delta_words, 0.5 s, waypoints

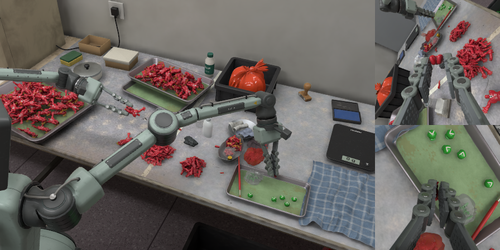R 297 922 882, 19 91 -37, -92 3 -38, 5. L -207 814 1072, 90 31 -30, -43 63 -65, 20. Camera 979, 1 64 77, 100 -1 0

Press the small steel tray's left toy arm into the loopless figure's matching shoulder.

R left 65 up 37 away 30 tipaway 16 ccw 3 tipleft 12 close 5 L right 1 down 1 near 13 tipaway 17 ccw 13 tipright 1 close 20
